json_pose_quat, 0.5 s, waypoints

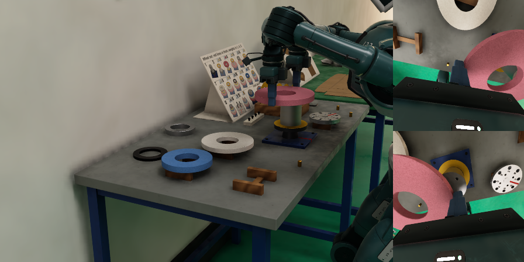R 342 -225 194, 0 -1 -100, -23 -97 1, 0. L 398 -14 193, -1 2 -100, -20 -98 -2, 0. Base. Camera 173 1563 620, 28 -91 -31, -96 -28 -3
{"right": {"position": [0.342, -0.225, 0.194], "rotation": [0.004, 0.993, -0.117, 0.002], "gripper": 0.000}, "left": {"position": [0.398, -0.014, 0.193], "rotation": [0.009, -0.995, 0.099, 0.004], "gripper": 0.000}, "base": [0.000, 0.000, 0.000]}

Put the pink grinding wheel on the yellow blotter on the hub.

{"right": {"position": [0.333, -0.300, 0.192], "rotation": [-0.017, 0.994, -0.111, 0.005]}, "left": {"position": [0.382, -0.117, 0.191], "rotation": [-0.015, -0.994, 0.104, 0.001]}}
